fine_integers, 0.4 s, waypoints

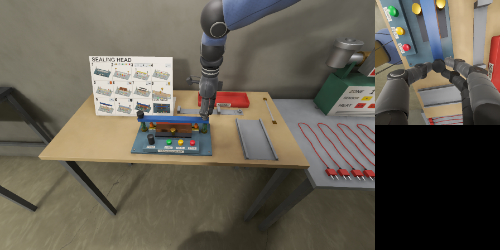R 670 -127 132, 0 0 -100, 93 -36 0, 22, tips 0 -22 176, 15 25 178, -15 19 177. Base. Head -4 43. Camera 139 -12 574, 72 -5 -69, -7 -100 0
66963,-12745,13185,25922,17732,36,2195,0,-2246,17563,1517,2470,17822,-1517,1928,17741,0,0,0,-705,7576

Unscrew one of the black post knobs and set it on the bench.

66759,-12516,13740,26088,17572,-55,746,0,-1554,17365,1517,1232,17478,-1517,1144,17510,-3,13,6,-702,7576
